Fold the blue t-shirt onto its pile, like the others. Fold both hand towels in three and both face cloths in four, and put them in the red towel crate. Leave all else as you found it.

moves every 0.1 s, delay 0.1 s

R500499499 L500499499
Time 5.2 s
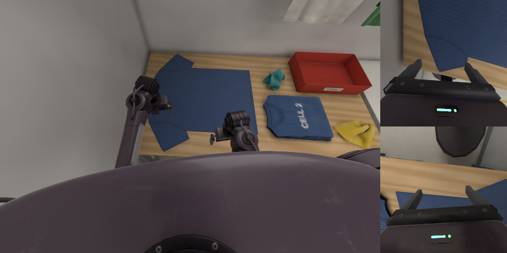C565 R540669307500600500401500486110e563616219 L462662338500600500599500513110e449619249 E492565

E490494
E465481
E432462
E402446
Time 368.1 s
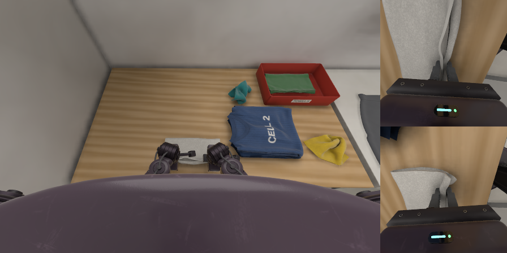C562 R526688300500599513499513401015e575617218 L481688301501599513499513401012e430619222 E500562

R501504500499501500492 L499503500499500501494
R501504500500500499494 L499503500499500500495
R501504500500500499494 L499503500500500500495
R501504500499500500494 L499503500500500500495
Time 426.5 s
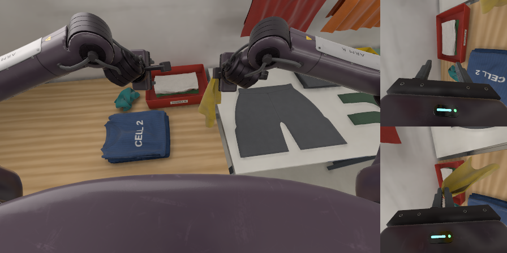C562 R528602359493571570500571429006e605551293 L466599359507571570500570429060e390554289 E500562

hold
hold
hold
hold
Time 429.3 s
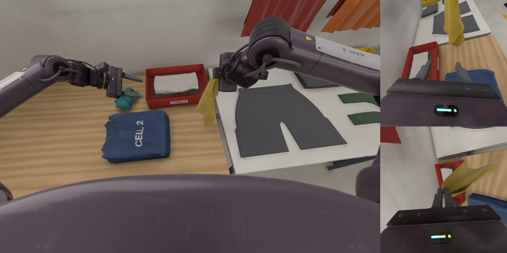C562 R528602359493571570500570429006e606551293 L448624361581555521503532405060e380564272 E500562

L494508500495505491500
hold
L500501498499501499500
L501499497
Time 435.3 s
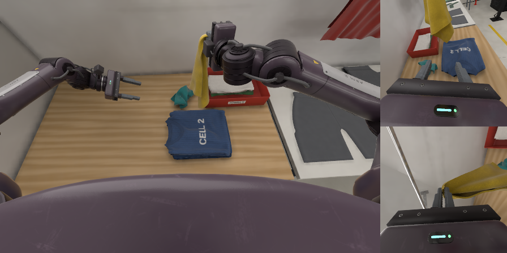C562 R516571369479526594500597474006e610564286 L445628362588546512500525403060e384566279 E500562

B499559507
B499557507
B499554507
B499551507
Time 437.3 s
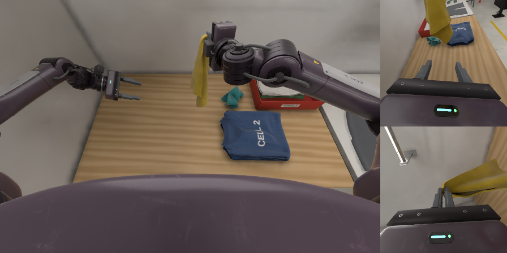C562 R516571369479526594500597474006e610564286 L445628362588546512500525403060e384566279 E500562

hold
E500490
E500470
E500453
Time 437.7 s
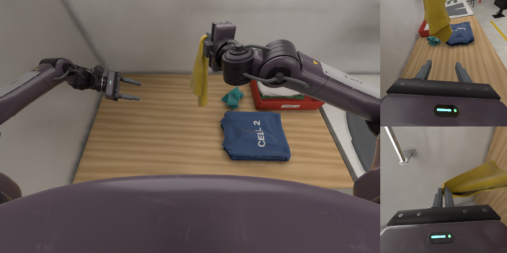C562 R516571369479526594501597474006e611564286 L446628362588546512500525403060e385566279 E500562

E500453
hold
hold
hold
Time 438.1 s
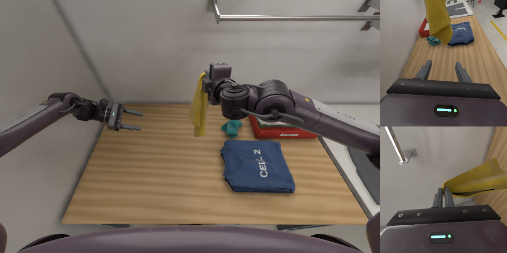C551 R516574366479526594500597474006e610568283 L446632359588546512500525403060e384569276 E500551

hold
hold
hold
hold
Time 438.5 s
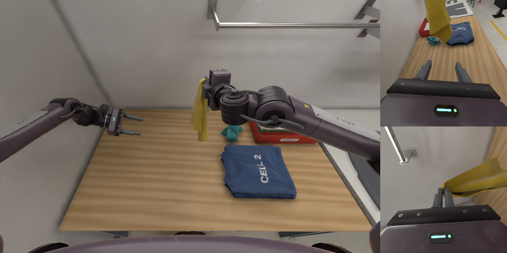C550 R516575366479526594500597474006e610568283 L446632359588546512500525403060e384570276 E500550

hold
hold
hold
hold
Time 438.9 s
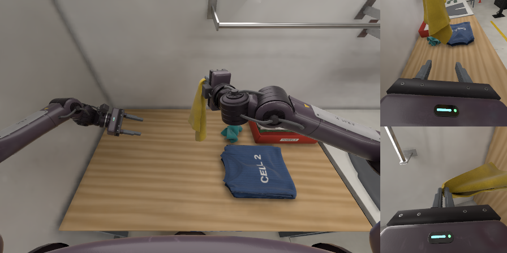C550 R516575366479526594500597474006e610568283 L446632359588546512500525403060e385570276 E500550

hold
hold
hold
hold
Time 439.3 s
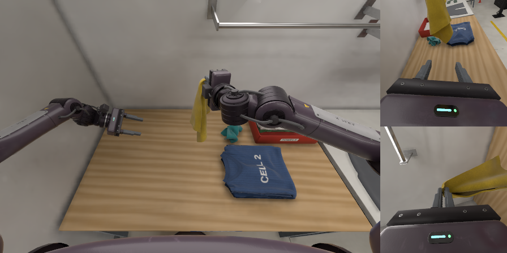C550 R516575366479526594500597474006e610568283 L446632359588546512500525403060e384570276 E500550

hold
hold
hold
hold
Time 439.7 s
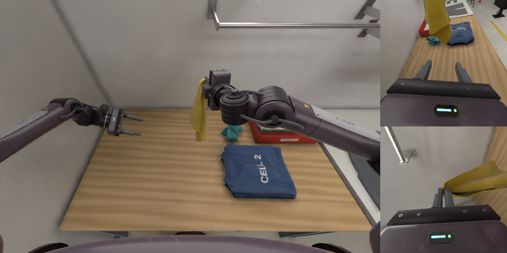C550 R516575366479526594500597474006e610568283 L446632359588546512500525403060e384570276 E500550

hold
hold
hold
hold
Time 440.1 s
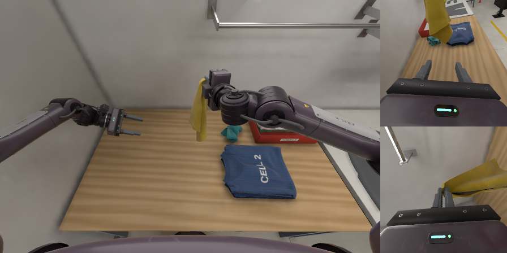C550 R516575366479526594500597474006e610568283 L446632359588546512500525403060e384570276 E500550

hold
hold
hold
hold
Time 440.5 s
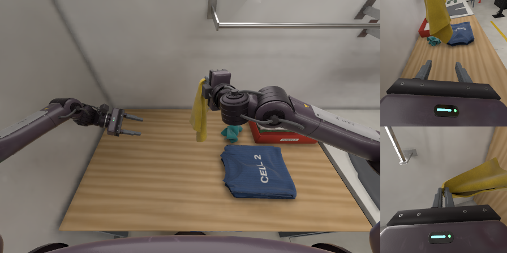C550 R516575366479526594500597474006e610568283 L446632359588546512500525403060e384570276 E500550

hold
hold
hold
hold
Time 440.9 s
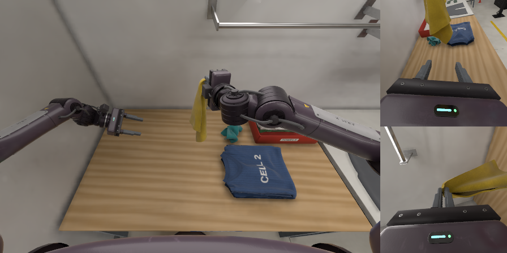C550 R516575366479526594500597474006e610568283 L446632359588546512500525403060e384570276 E500550

hold
hold
hold
hold
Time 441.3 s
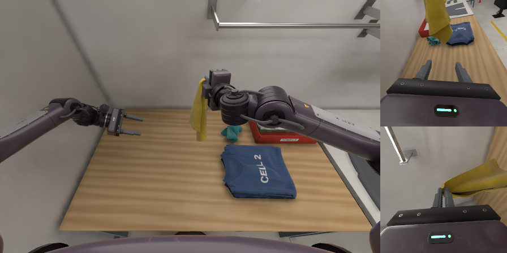C550 R516575366479526594500597474006e610568283 L446632359588546512500525403060e384570276 E500550

R501499496500496500500 L503499498
R502499495500492500500 L504499498499500500500
R503499494501490500500 L505499499
R502499493501490499500 L505499499498500499500
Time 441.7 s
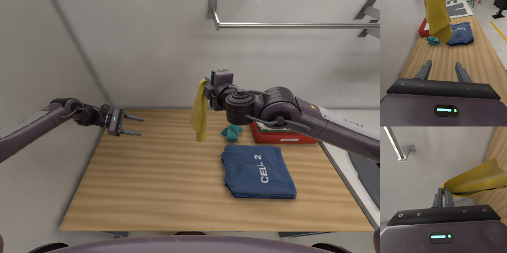C550 R516575365472526593503597474006e613567280 L446632358588546511500524403060e385570276 E500550

R501500493500489499500 L505500499
R501500494500488500500 L505500499499500500500
R501500493500488500500 L504500498498500500500
R501499492500488499500 L505500498
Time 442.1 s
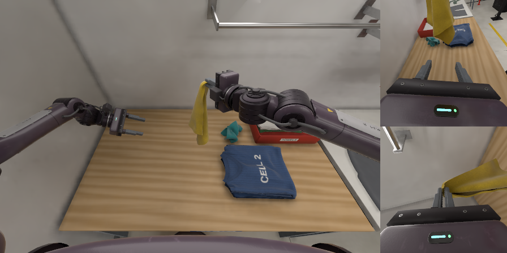C550 R516575363457526587508597475006e618565273 L448632359589545510500522402060e386570277 E500550

R501499492500487499500 L505500499499500499500
R501500492500487499500 L505500499498500499500
R501501493500487500500 L505500499498500500500
R501501493500486500500 L505500499498500500500
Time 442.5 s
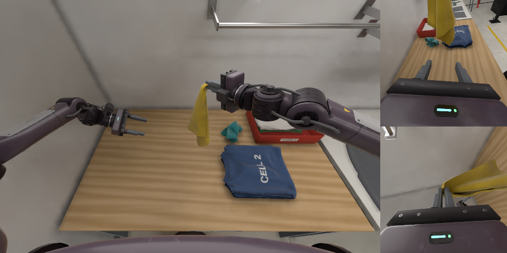C550 R516575360442527577514596477006e622563268 L450633359589545508500519402060e387571278 E500550

R500500492501486499500 L505500498498500500500
R501500492501486499500 L505500498498500499500
R501500492500486500500 L505500498498500499500
R501500492500486500500 L505500499
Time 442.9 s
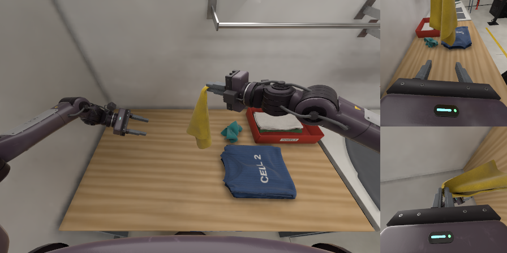C550 R516576357427527563520596481006e624561264 L452633359589544507500516401060e388571279 E500550

R500500492500486499500 L505500499498500500500
R500500492500487499500 L505500499
R500500492500487499500 L505500499498500499500
R500500492500486499500 L505500498498500499500
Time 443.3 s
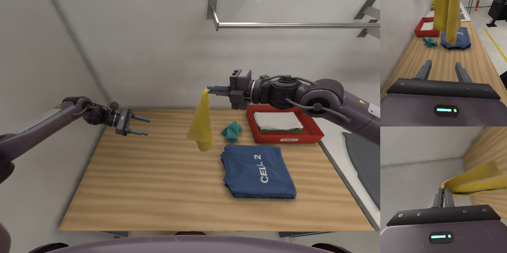C550 R516576354416528546524596486006e624561263 L454633359590544506500513401060e389572281 E500550

R500499492500486499500 L504500498
R500500492500487499500 L504500498498501500500
R500500492500487500500e495495511 L505500499498501499500
R500500493500487500500e493497513 L505499499498500499500
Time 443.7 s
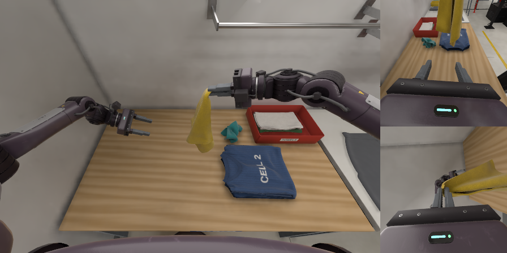C550 R516576351408529528528596491006e623560266 L456634359590543504499510400060e390572282 E500550

R501500494500488499500e492500514 L504500498
R500501493500489499500e493497515 L504500498499500500500
R500500493500489499500 L504500498498500499500
R500499493500489499500 L504499499
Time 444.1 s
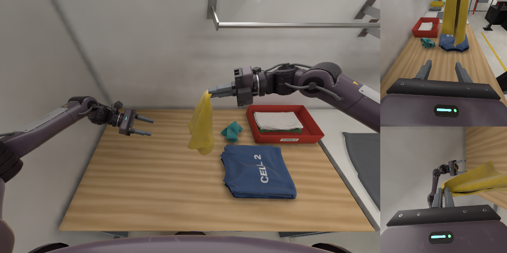C550 R516577349405530511530595496006e621558270 L457634359590543503500507400060e391573283 E500550

R500500494500490499500 L503500498499500500500
R500499494501492500500 L503500498499500500500
R500500495500495500500
R500499497
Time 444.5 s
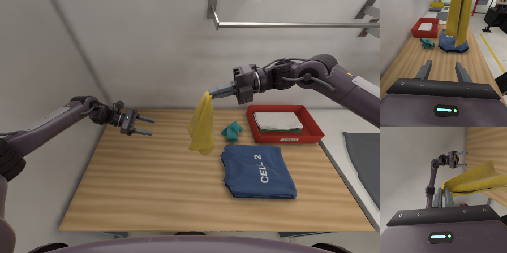C550 R516577347405531498531595501006e618557275 L458634359591542502500506400060e392573284 E500550

hold
hold
hold
hold
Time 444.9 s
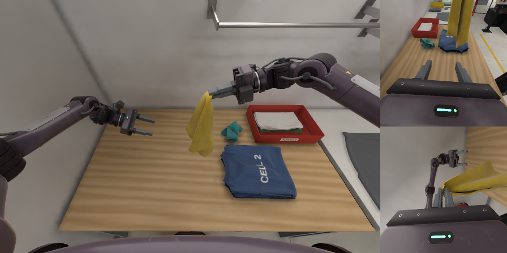C550 R516577347405531497531595501006e618556275 L458634359591542502500506400060e392573284 E500550

R500500499
hold
hold
hold
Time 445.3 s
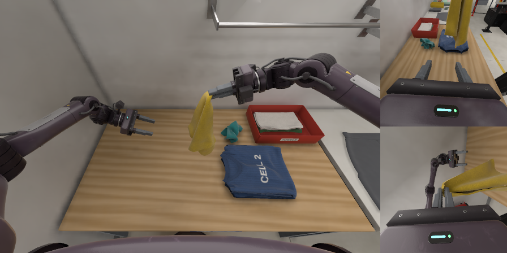C550 R516577347405531497531595501006e618556275 L458634359591542502500506400060e392573284 E500550

hold
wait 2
R500500499
hold
hold
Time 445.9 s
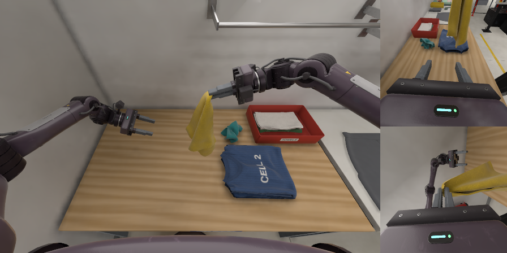C550 R516577347405531497531595501006e618557276 L458634359591542502500506400060e392573284 E500550

R500499498
hold
hold
hold
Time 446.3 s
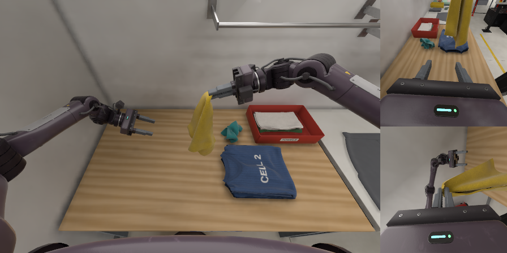C550 R516577347405531497531595501006e618557276 L458634359591542502500506400060e392573284 E500550

hold
hold
hold
hold
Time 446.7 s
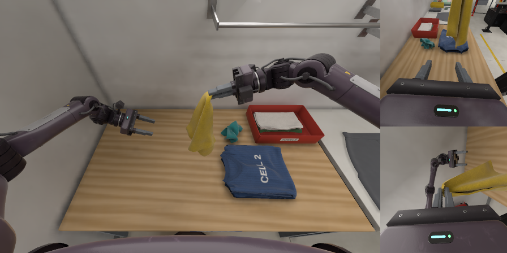C550 R516577347405531497531595501006e618557276 L458634359591542502500506400060e392573284 E500550

hold
hold
hold
hold
hold
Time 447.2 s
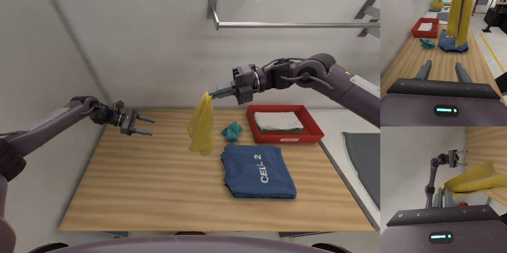C550 R516577347405531497531595501006e618557276 L458634359591542502500506400060e392573284 E500550

hold
hold
hold
R500499496500498500500 L506497496499503500500
R501499494500496500500 L512494495499506500500
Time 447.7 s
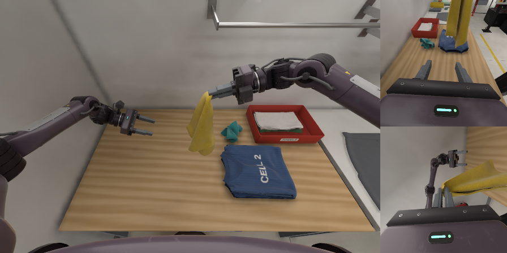C550 R516577347405531497531595501006e618557276 L458634359591542502500506400060e392573284 E500550

R502499494501495500500 L515492495499508500500
R502499494501495500500 L517492494499509500500
R501499493500495500500 L518491493499510500500
R500499492500494500500 L518491492499510500500
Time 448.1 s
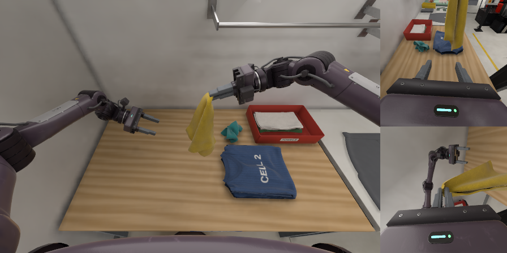C550 R516577345405531491531595503006e617555277 L464632358590542491488504401060e398570290 E500550

R501499491500494500500 L518491493499510500500
R501499491500494500500 L518491493499510500500
R501499492500494500500 L519490493499510500500
R501500492500495500500 L519491492499510500500
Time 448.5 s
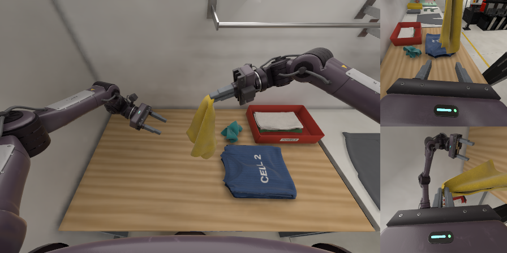C550 R517577342407531482530595506006e616554279 L472628355588542476473502404060e407565298 E500550

R500499493500495500500 L517492492499510500500
R500499492500494500500 L516492493499509500500
R500499493500495500500 L515492494499508500500
R500499494500496500500 L513493494499507500500
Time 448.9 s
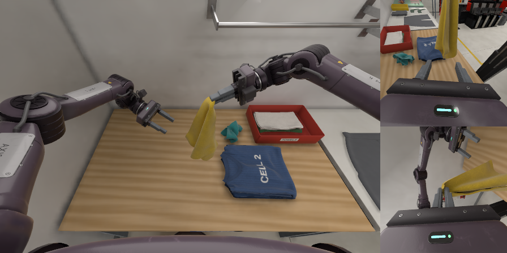C550 R517577339408531474530595508006e614552281 L480625353583541463459501409060e417559303 E500550

L507496495500504500500
R499499497
hold
hold
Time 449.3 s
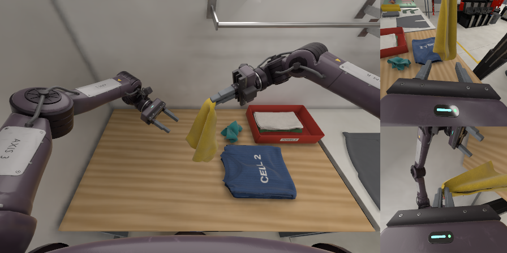C550 R517577338409531471529595509006e613551281 L483623352580541457453500412060e422557305 E500550

hold
L500499497
hold
R498499498
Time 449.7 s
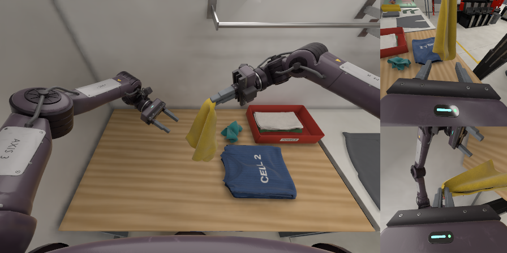C550 R517577338409531471529595509006e613551281 L483623352581541457453500412060e422557305 E500550

R498499498
hold
hold
hold
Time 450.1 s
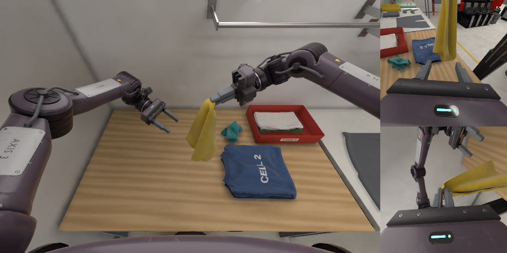C550 R517577338409531471529595509006e613551281 L483623352581541457453500412060e422557305 E500550

hold
hold
hold
hold
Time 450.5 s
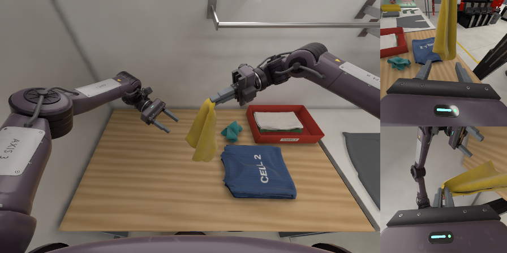C550 R517577338409531471529595509006e613551281 L483623352581541457453500412060e422557305 E500550

hold
hold
hold
hold
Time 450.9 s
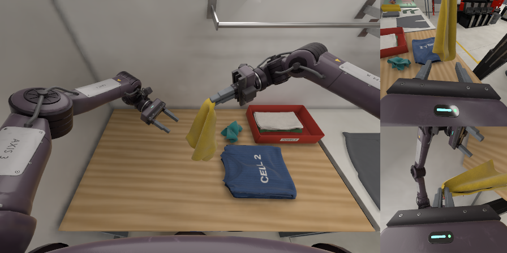C550 R517577338409531471529595509006e613551281 L483623352581541457453500412060e422557305 E500550

hold
hold
hold
hold
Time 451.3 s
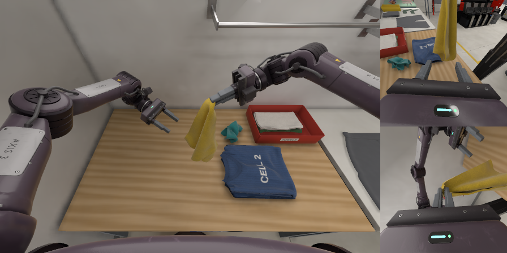C550 R517577338409531471529595509006e613551281 L483623352581541457453500412060e422557305 E500550

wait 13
L504502495
L509504491
L511505489
L511505489
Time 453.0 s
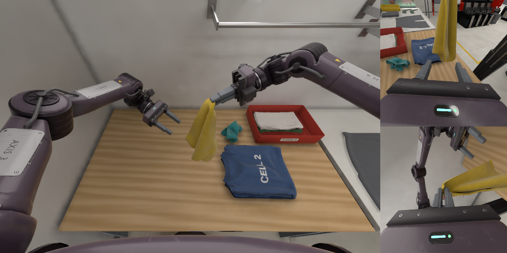C550 R517577338409531471529595509006e613551281 L486624350581541457453500412060e421558305 E500550

L513506489
L513506489
L513506488
L513506488
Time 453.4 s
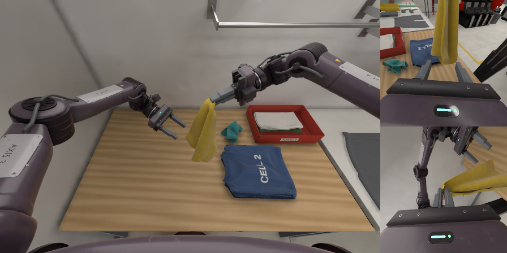C550 R517577338409531471529595509006e613551281 L492627346581541457453500412060e419562304 E500550

L513506488
L513506489
L511505490
L509504491
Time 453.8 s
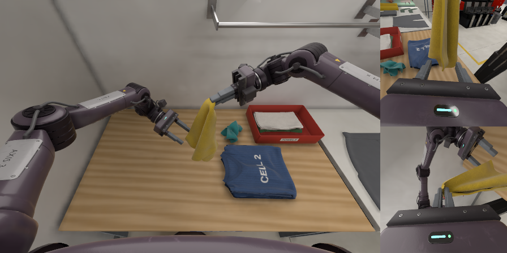C550 R517577338409531471529595509006e613551281 L498630342581541457453500412060e418566303 E500550

L505502493
hold
hold
hold
hold
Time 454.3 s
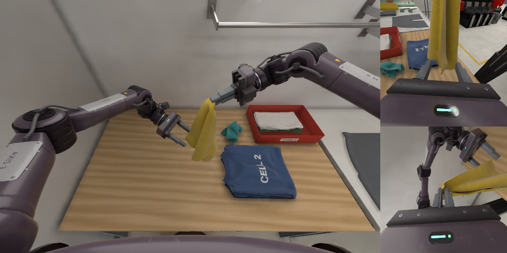C550 R517577338409531471529595509006e613551281 L500632341581541457453500412060e417568302 E500550

hold
L499499498
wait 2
L502500497500500500495
L504501496
L504500497
hold
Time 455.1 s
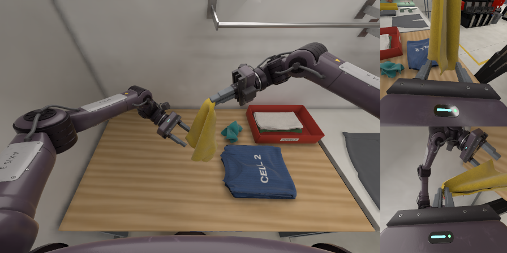C550 R517577338409531471529595509006e613551281 L500632340581541457453500412060e418569302 E500550

L500499498500500500495
hold
L499499497500500500495
hold
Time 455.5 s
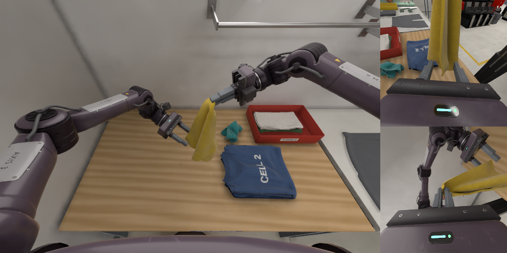C550 R517577338409531471529595509006e613551281 L501632340581541457453500412050e418569302 E500550

L499499498500500500495
hold
L500499498500500500495
hold
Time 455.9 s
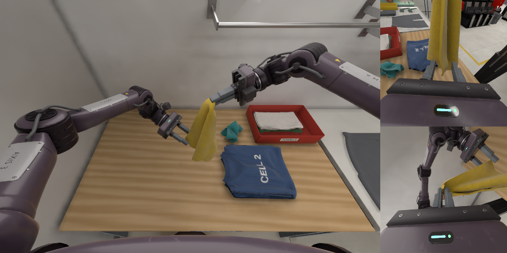C550 R517577338409531471529595509006e613551282 L501632340580541457453500412040e418569302 E500550

L499499498500500499495
hold
L499499497500500500495
hold
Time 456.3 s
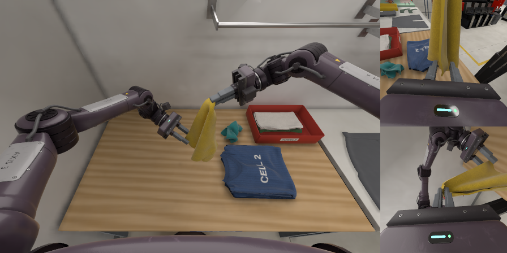C550 R517577338409531471529595509006e613551281 L501632340581540457453500412030e418569302 E500550

L500499498500500500495
hold
L500499498500500500495
hold
